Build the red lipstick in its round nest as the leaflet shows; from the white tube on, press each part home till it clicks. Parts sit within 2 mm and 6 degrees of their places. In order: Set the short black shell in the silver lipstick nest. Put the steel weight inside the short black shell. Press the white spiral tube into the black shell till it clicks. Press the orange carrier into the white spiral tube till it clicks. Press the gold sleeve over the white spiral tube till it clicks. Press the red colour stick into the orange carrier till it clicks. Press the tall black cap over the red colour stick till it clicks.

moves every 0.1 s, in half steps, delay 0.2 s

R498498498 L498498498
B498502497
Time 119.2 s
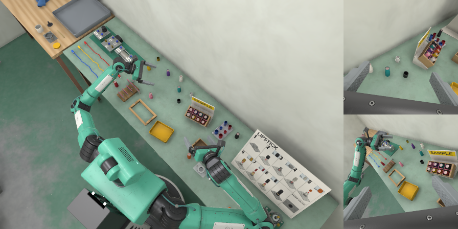C563 R511772360465543583590539518110e579816273 L455811474587549495491507401110e339832436

B492509489
B483518478
B475527467
R490496497 L492496497 B468534458
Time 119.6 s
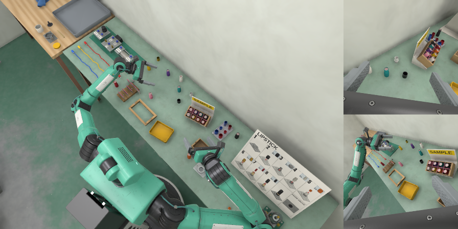C563 R510773358467543584590540516110e577816271 L457811473587549493489506401110e339832437

B463541451
B460545446
B458548442
B457549440
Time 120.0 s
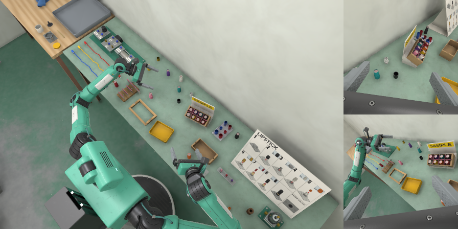C563 R495772344478543588592539504110e553816251 L457810466586549482476507403110e336832445

B458549440
B460546443
B463541450
B468535457
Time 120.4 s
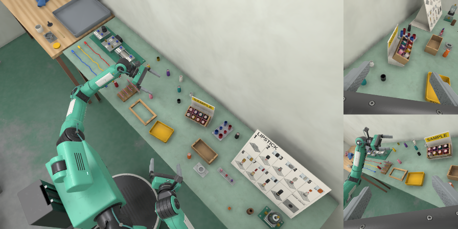C563 R470772329496543590591539485110e504816224 L457811456580548465457507410110e335832460

B475528466
B483519476
B490509487
hold
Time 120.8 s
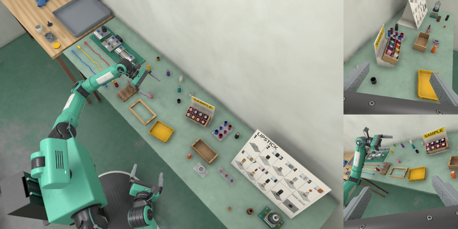C563 R456772324505543590589539476110e482816216 L456811451577548458449507414110e336832467

hold
hold
hold
hold
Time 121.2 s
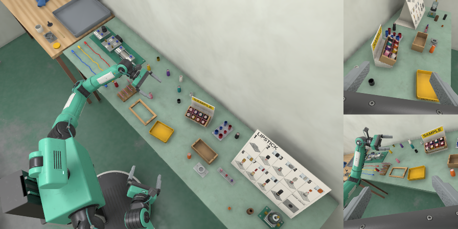C563 R456773322506543590588540475110e476816214 L457811449576549457447506415110e336832468

hold
hold
hold
L498496498
L501490494499502496500
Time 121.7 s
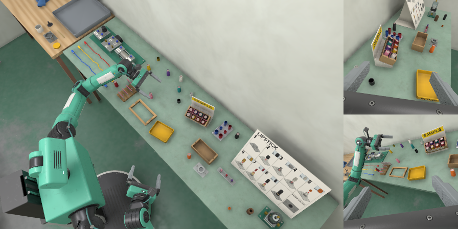C563 R455773322506543590589539475110e476816214 L457811449576549457447507415110e336832468

L508480485497504492500e508498501
L515466476494508485500e512494504
L519452468491510479500e514492504
L523438463488510472500e518492502
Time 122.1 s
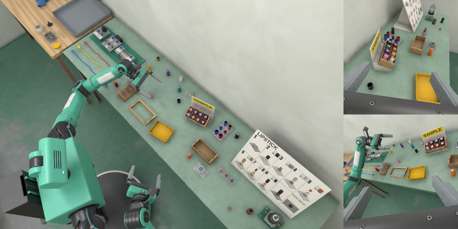C563 R455772323506543590589539475110e476816214 L458808447577545454446507416110e336832468

L526422459484510468500e522490503
L528408457481512463500e525488506
L528398461478510458500e527486506
L527386467474504456500e527482506
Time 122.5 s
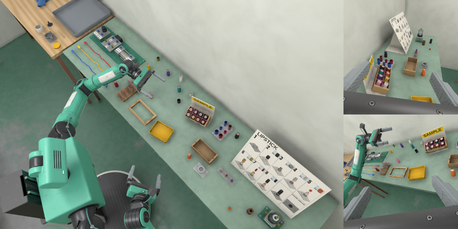C563 R455772322506543590589539475110e476816214 L464794440580523445441511420110e339829469

L525380477470500457500e532480504
L526378489467494459500e534478505
L528380504465488463500e536476505
L529390520464482469500e531472506
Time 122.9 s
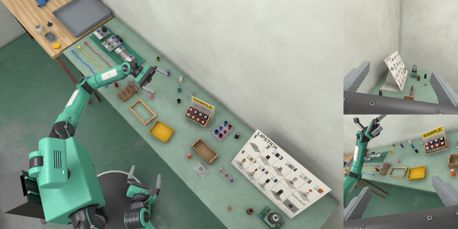C563 R455772322506543590589539475110e476816214 L470770434580485442443513419110e345825471

L533402535461474474500e534468505
L540420548460468484500e534464505
L545442557460464496500
L550468562465462507500e534460503
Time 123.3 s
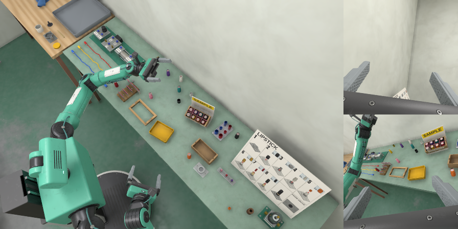C563 R455772322506543590588539475110e476816214 L478747440581455463459499409110e352818472

L552490564467460518500e530460502
L550518560472460530500e528456502
L543540551476460539500e524456501
L535558541481464546500e524454499
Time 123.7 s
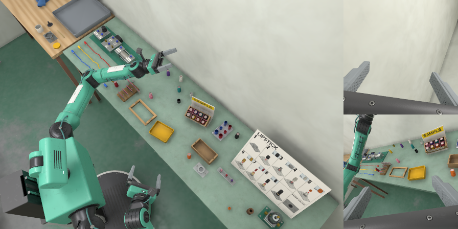C563 R455773322506543590588539475110e476816214 L489743453591458500487473405110e358809473

L526572532487470553500e522450499
L513582524490474559500e518452499
L498584514493478562500
L485582504495484562500
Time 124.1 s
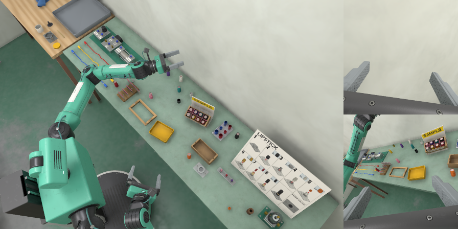C563 R455773322506543590588539475110e476816214 L497757462596494527523464410110e363799473

L476580497498490560500
L469572494500494559500e511458495
L463562491501496553500e509458495
L461550490500498546500e509468495
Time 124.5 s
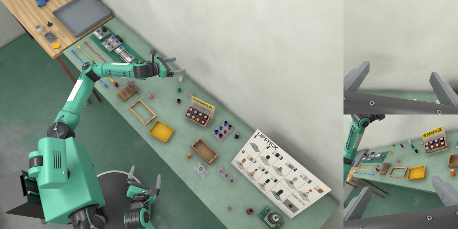C563 R455772322506543590589539475110e476816214 L493775462586536536546478414110e365790473

L463540489498500540500e511478495
L465532491500502532500e506484497
L471522492500502526500e505482497
L479514493499502518500
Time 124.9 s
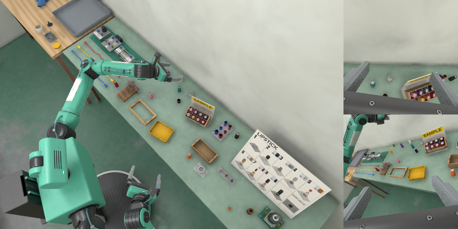C563 R455772322506543590588539475110e476816214 L485786460568563537551496414110e366782472

L489506494
L496500499500500502500
L498498500
hold
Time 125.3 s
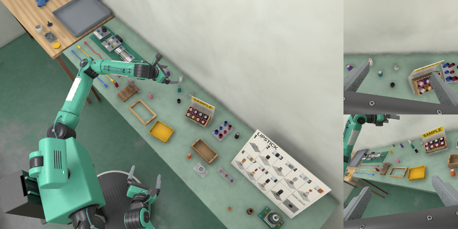C563 R455773322506543590588539475110e476816214 L482788460563569536550500413110e366781472

hold
hold
hold
L496498499
L496496497
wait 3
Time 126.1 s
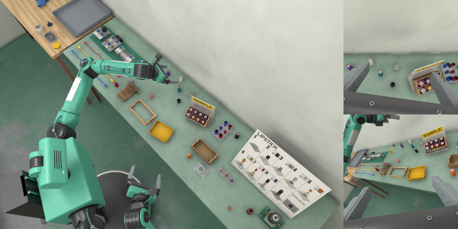C563 R455773322506543590588539475110e476816214 L482788459563569536550500414110e366781472

L498504500
L500516502
L500540502
L502566502
L505586505
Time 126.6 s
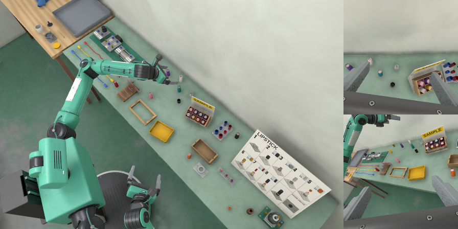C563 R455772322506543590588539475110e476816214 L482791460563569536550500414110e366781472

L505596505500500500460
L504598503500500500460
L504602501500500500460e496536501
L502598500500500500472
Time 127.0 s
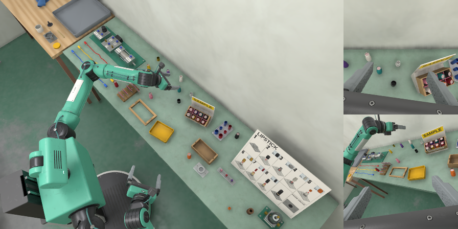C563 R455773322506543590588539475110e476816214 L484810460563569536550500414086e364789473

L502602502
L504602503
L506600503
L506590503
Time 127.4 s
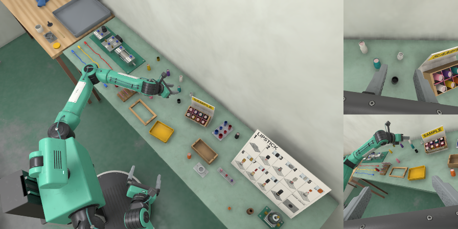C563 R455772322506543590588539475110e476816214 L484832461562569536550500414048e363797473

L507580505
L509558505
L509540505
L506522503
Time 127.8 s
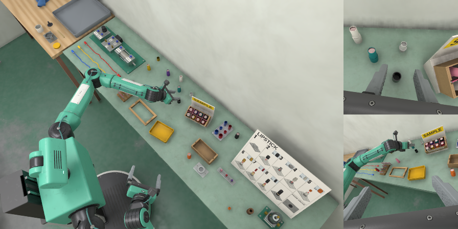C563 R455773322506543590588539475110e476816214 L487852462562569536550500414048e364807472

L502508502
hold
L500498500
hold
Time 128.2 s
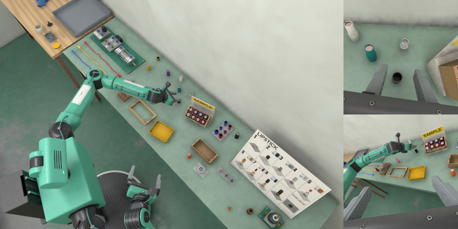C563 R455773322506543590588539475110e476816214 L488856463562569536550500414048e365808471

hold
L500504500
L502512502
L503524505
